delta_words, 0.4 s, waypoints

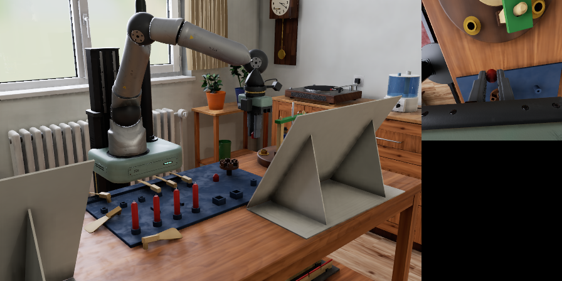R 136 310 1220, 0 100 0, 57 0 -82, 17. Base. Camera 431, 0 26 96, 100 1 0

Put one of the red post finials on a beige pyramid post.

R right 68 up 76 away 20 cw 6 close 17 B500500500
